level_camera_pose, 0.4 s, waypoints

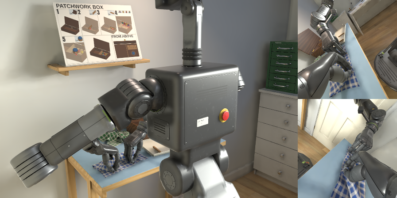R -82 586 1111, -10 99 -9, -74 -13 -66, 0, tips 16 45 121, 23 58 124, 6 55 123, -10 43 56, -22 42 51. L -166 584 1030, 10 99 9, -72 14 -68, 0, tips 16 -43 123, 24 -57 125, 6 -55 124, -10 -43 56, -22 -42 51. Base. Camera 604, 0 26 97, 100 2 0
R479646528490599491426487434000t500500500i500500500m500500500r500500500l500500500 L459646507510599509428514432000t500500500i500500500m500500500r500500500l500500500 B500500500

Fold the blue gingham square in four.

R479647528491599492426487434000t501507498i499494498m500497498l501499500 L459647507509599508428512431000t501488495i498508497m500505498r499501501l501500501
